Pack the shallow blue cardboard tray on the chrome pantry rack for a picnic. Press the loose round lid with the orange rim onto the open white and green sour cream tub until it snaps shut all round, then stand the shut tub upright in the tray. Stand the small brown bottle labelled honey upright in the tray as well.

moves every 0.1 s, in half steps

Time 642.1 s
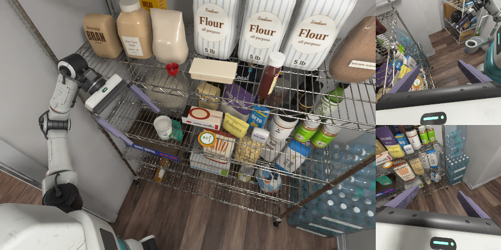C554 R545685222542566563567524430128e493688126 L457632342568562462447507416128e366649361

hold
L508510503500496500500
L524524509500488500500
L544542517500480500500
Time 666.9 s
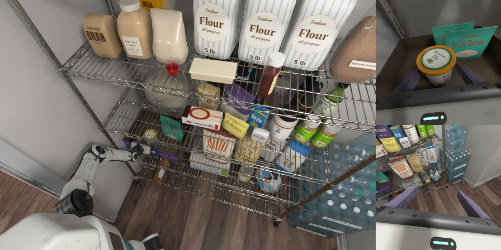C554 R545700222542566563567524430128e493703126 L419805442530551581594500465106e378704356

L477450440
L472452429
L470456420
L471464412
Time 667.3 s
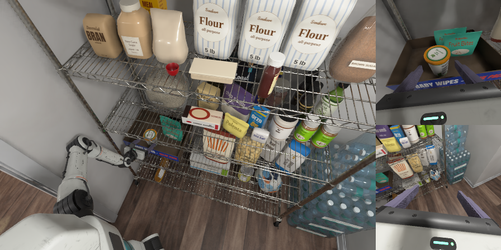C554 R545700222542566563567524430128e493703126 L413794425530551581594500465106e368689358

L468472406
L465476403
L465476403
L467476404
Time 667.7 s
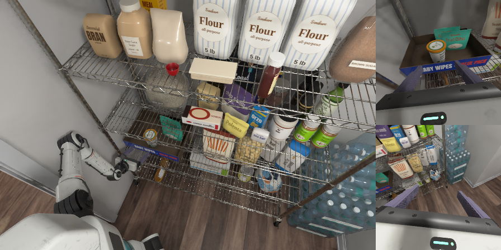C554 R545700222542566563567524430128e493703126 L406788403530551580594500465106e363682358

L469478410
L478482432
L486490454
L493496477
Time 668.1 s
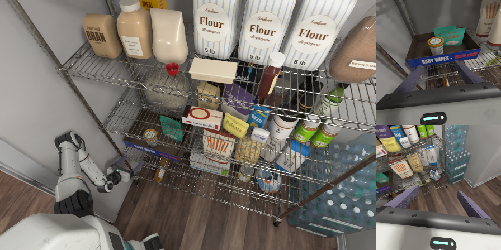C554 R545700222542566563567524430128e493703126 L401784389530551581594500465106e362681358

hold
hold
hold
R500496500 L502496499
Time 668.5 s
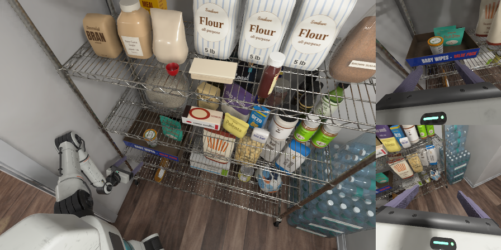C554 R545700222542566563567524430128e493703126 L400784387530551581594500465106e361681358

R500482500e500482500 L500482500e504480502
R500466500e498466501 L501466502e504464502
R500460500e497460500 L501460502e501460502
R500468500e499466498 L499468498e500466500
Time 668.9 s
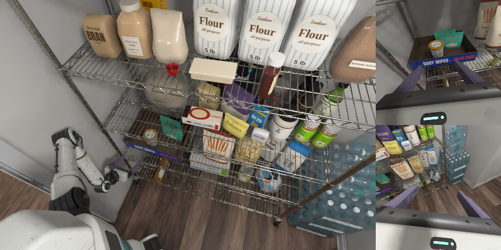C554 R545693222542566563567524430128e493697126 L400776387530551581594500465106e362674358

R500478500e500478500 L500478500e500476500
R500492500
hold
hold
hold
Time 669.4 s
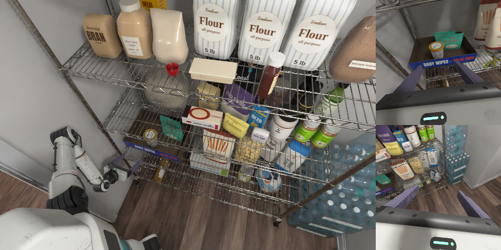C554 R545691222542566563567524430128e493694126 L400774387530551581594500465106e362672358

hold
L519490494
L539478487
L561466479501500502500
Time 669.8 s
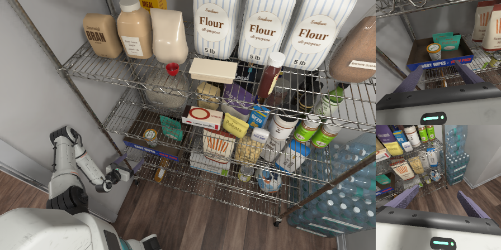C554 R545691222542566563567524430128e493694126 L406771385530551581594500465106e362671358

L577458473
L587452472501502502500
L587448472503504500500
L587448472503504500500
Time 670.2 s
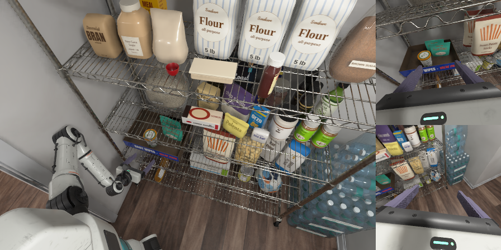C554 R545691222542566563567524430128e493694126 L423761379530550581593502464106e364672359

L587446475503504500500
L588444476503506500500
L588442476502508499500
L587440478502508499500
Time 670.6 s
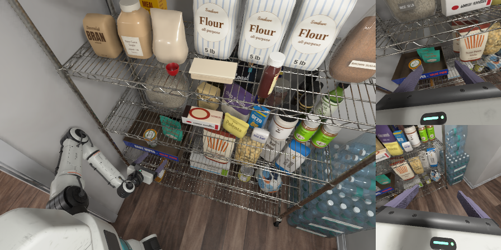C554 R545691222542566563567524430128e493694126 L445747373534549580591503460106e369678360

L584440477503508500500
L584438477503510500500
L584436480503512500503
L582434479503512500500
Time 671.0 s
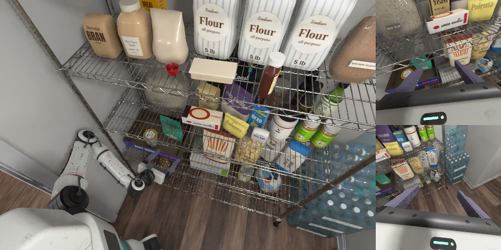C554 R545691222542566563567524430128e493694126 L464733368540548578588504453106e378683361

L581432480503512500500
L579430478502514499500e555504508
L577428478502514499500
L575426480504514499500
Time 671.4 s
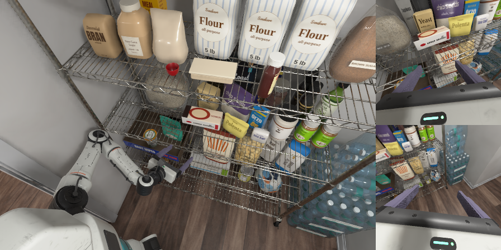C554 R545691222542566563567524430128e493694126 L481717364547547574583505444109e391686362

L574424478503516497500
L571422478502516499500
L568420478502516499500
L566416475503516497500
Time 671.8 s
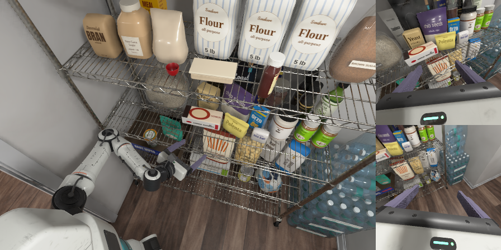C554 R545691222542566563567524430128e493694126 L495702359555546570576506436109e404684363

L561414473503516497500
L559414473503516497500
L554412471502516496503
L550410469502516496500
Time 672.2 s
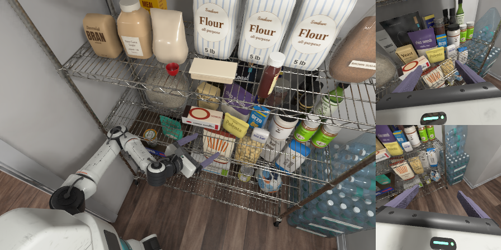C554 R545691222542566563567524430128e493694126 L510680352565543562567505426109e417679362

L547408469500514497500
L543408470500512497500
L539406469502512496500
L536404468500510494500
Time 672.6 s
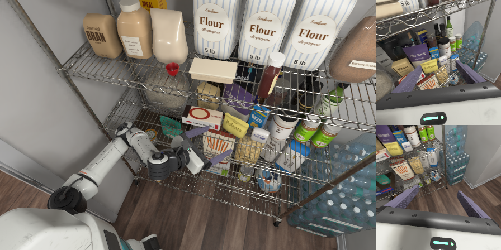C554 R545691222542566563567524430128e493694126 L519659346572542556560505420112e429669360

L533402471500508494500
L531400475500506494500
L531400481500504494500
L532400488500502494503
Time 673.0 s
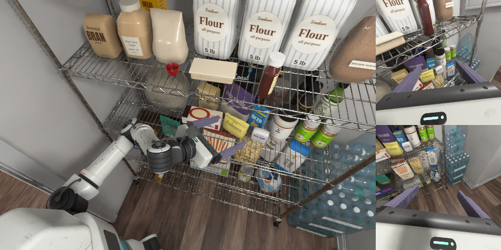C554 R545691222542566563567524430128e493694126 L526637341575539553557502418112e440657354

L534400499
L536404514499500496500
L539408527500498494500
L542416543
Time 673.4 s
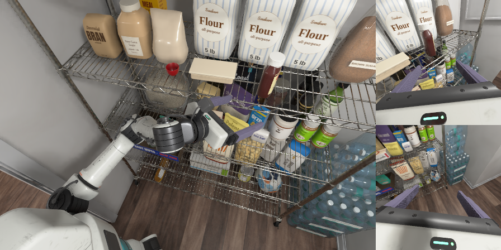C554 R545691222542566563567524430128e493694126 L534618344575538554558501418115e446643348

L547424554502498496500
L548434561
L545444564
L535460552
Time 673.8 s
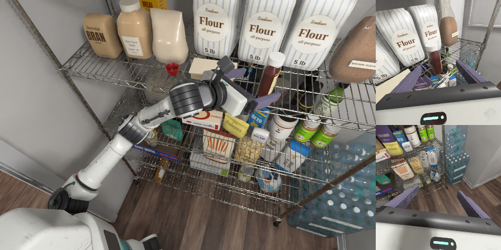C554 R545691222542566563567524430128e493694126 L545602358575537554559500419115e448633342

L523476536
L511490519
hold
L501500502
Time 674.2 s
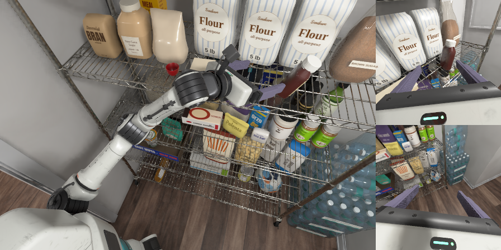C554 R545691222542566563567524430128e493694126 L547599361575536555558500419115e449631340

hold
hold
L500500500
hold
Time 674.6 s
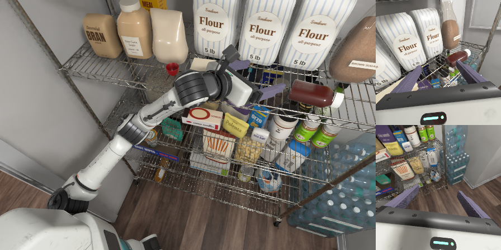C554 R545691222542566563567524430128e493694126 L547599361575536555559500419115e449631340

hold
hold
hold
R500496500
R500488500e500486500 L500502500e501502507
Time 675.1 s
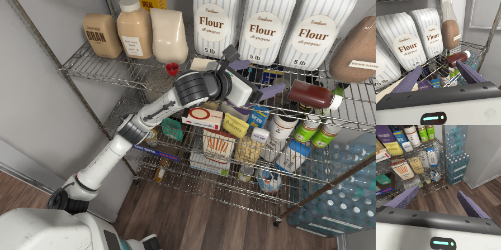C554 R545691222542566563567524430128e493694126 L547599361575536555559500419115e449631340

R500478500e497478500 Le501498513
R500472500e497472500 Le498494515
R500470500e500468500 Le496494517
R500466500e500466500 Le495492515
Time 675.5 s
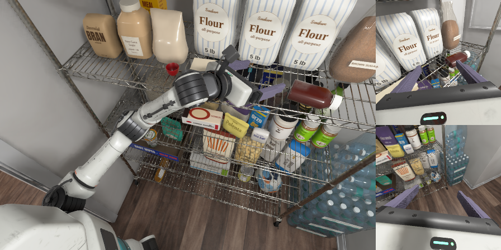C554 R545685222542566563567524430128e493688126 L547599361576536555559500419115e448630343

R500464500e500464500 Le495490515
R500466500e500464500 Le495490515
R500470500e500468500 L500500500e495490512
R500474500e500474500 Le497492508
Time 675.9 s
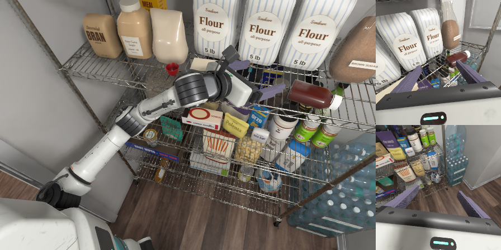C554 R545677222542566563567524430128e493680126 L547599361576536555559500419115e447628346

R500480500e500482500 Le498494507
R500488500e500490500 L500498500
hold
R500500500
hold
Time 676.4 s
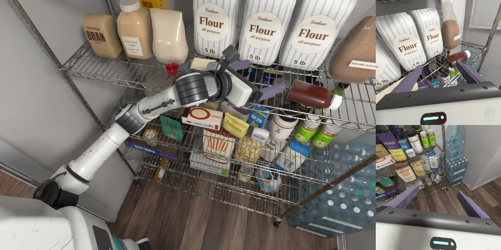C554 R545674222542566563567524430128e493677126 L547599361575536555559500419115e447627347

hold
hold
L501498502500500497500
L507490505501498492500
L514478509501494486500e497492500
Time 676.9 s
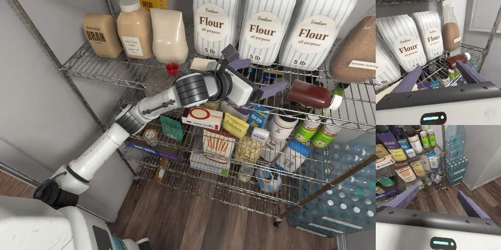C554 R545674222542566563567524430128e493677126 L548598362576533556560498420115e447627347

L520466514504492480500e499488498
L526452517506492473500e500490497
L531442518507494465500e499490498
L533430516510496460500e493484501
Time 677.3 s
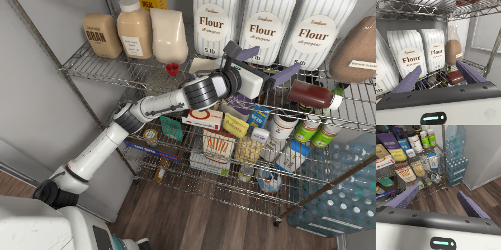C554 R545674222542566563567524430128e493677126 L554586366578512561562488423115e447624347

L533420511514500456500e493484501
L534416499516506454500e490482501
L534416487519514454500e493482501
L534422475521520460500e490480501
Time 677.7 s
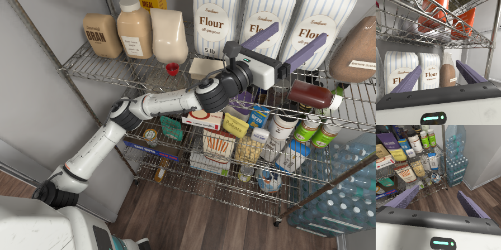C554 R545674222542566563567524430128e493677126 L562568365580477555551479417115e445620346

L535434461524528466500e487478501
L536452450526534475500e487478501
L539478445524538487500e489478499
L539504445521540500500e489478499
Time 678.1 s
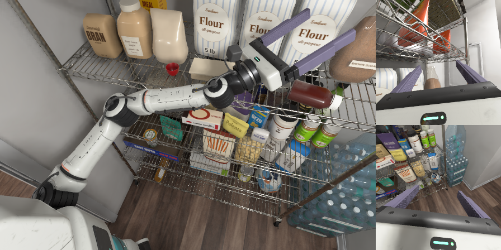C554 R545674222542566563567524430128e493677126 L571560354586457527525489404115e443615346

L537532451520540511500e486478499
L534558465515536524500e486478499
L530580482512528535500e486480499
L520592499509522540500e486480499
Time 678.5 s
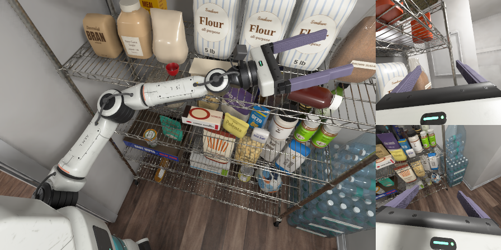C554 R545674222542566563567524430128e493677126 L577571348596471502503502400115e440610346

L509598519506514543500e487480498
L499602538500506545500e487480498
L490596546497500542500e487482498
L482582550497494540500e490484498
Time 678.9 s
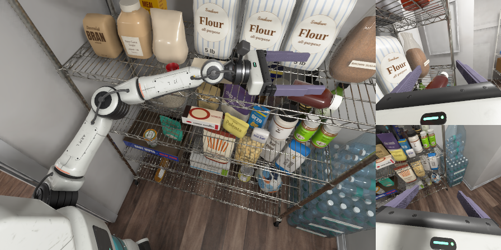C554 R545674222542566563567524430128e493677126 L577593355600503496496502400115e437607346

L480570550498492534500
L480554544497490527500
L484538533499492520500
L490520519499496511500
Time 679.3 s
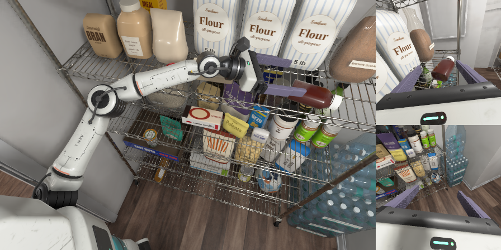C554 R545674222542566563567524430128e493677126 L573606365597524502502500400115e436604345

L497508508
hold
L500500500
hold
L502500499500500500509
L510506496500498500500
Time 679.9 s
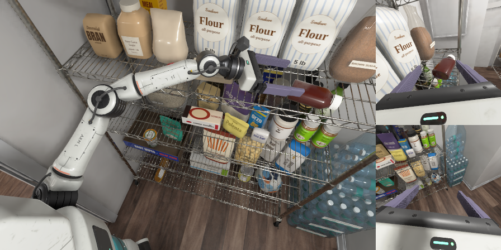C554 R545674222542566563567524430128e493677126 L572607366597526502503500400115e436604345

L526516493502498499513
L535522491500498497500
L539524490500498497500
L540522491502500496500
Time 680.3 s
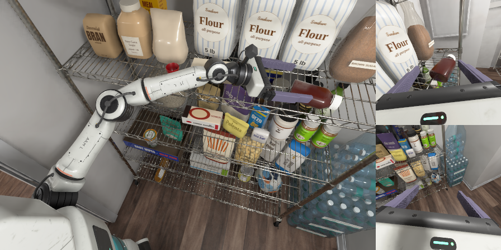C554 R545674222542566563567524430128e493677126 L579611364597524504504500400128e442607343

L542524490500500494500
L537524491
L532520491
L526516493
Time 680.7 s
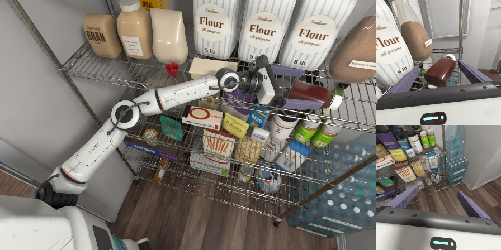C554 R545674222542566563567524430128e493677126 L588616362598522504504500400128e451614338

L522516494
L519514497
L517512496
L512508495
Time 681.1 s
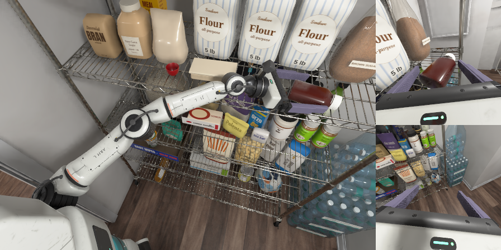C554 R545674222542566563567524430128e493677126 L592619361597522504504500400128e457619334

L504502499
hold
hold
L500500500500500500494
hold
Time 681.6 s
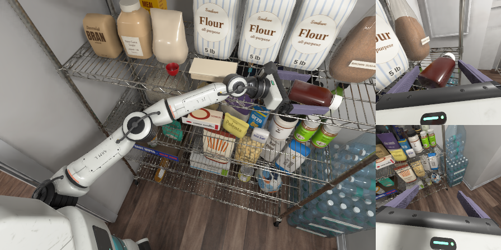C554 R545674222542566563567524430128e493677126 L593620361598522504504500400128e457619333

hold
hold
L500500500500500500494
hold
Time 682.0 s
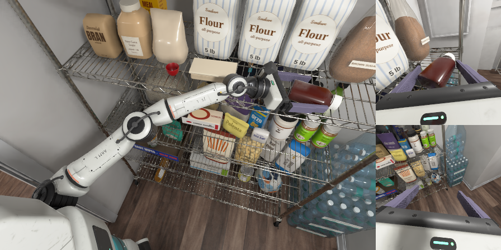C554 R545674222542566563567524430128e493677126 L593620361598522504504500400116e457619333

L500500500500500500494
hold
L500500500500500500494
hold
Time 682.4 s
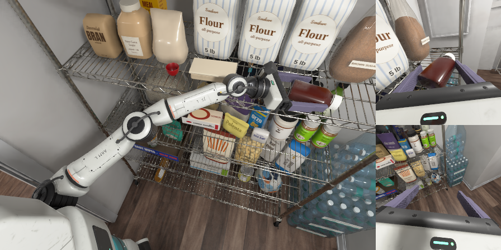C554 R545674222542566563567524430128e493677126 L593620361598522504504500400108e457619333

hold
hold
L498496504500492500494
L494496508500484500500
L489494515502478499500
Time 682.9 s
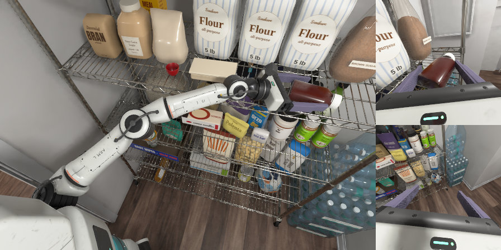C554 R545674222542566563567524430128e493677126 L592620361597522510510500401108e455616334

L485494519500472500500e484440479
L485494519500474500500e492446467
L486496515500478500500e498462470
L486498512498480501500e497478484
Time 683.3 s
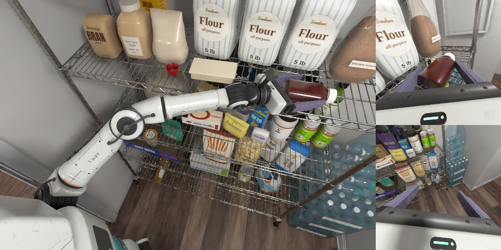C554 R545674222542566563567524430128e493677126 L590620365594522526527501404108e453605328

L485498513497480500500e498488491
L483498517499474498500e501488486
L482498519500472497500e504488480
L485500516502476499500e507496483
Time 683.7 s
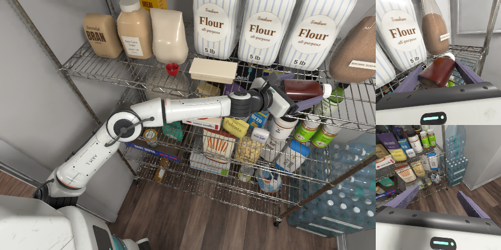C554 R545674222542566563567524430128e493677126 L587620368588522542543500410108e453602325

L488500511500484500500e505500493
hold
L497500503
hold
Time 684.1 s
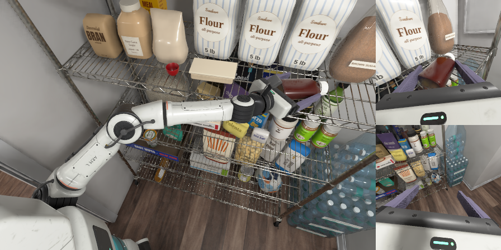C554 R545674222542566563567524430128e493677126 L585620370584521551552500414107e454602324

hold
L500500500500500500515
hold
hold
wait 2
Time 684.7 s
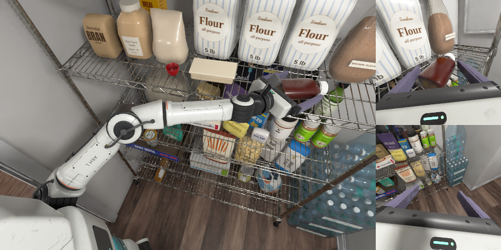C554 R545674222542566563567524430128e493677126 L585619370584521551552500415122e454602324

hold
hold
L502502499500506500500
L503502497500514500494
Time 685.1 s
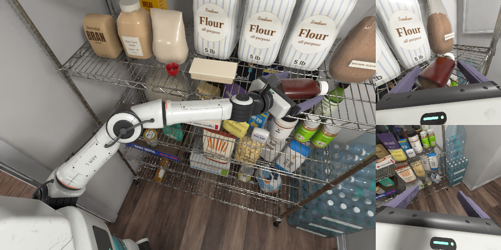C554 R545674222542566563567524430128e493677126 L585620370585521548549500413122e454602325

L503502495500522500500e480510538
L506502489498530501483
L508500491500532500500e481538557
L506498492502530499500e485552558
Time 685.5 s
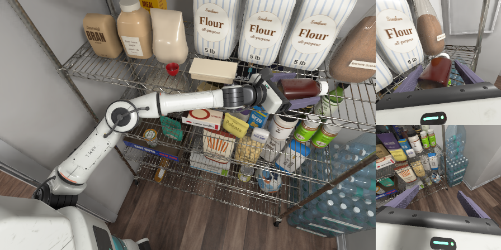C554 R545674222542566563567524430128e493677126 L586620368593522531532500405105e449607335

L505500493500528500489e492562549
L505498493500530500500e503570534
L503498492503530500496e513568518
L502498493503526500500
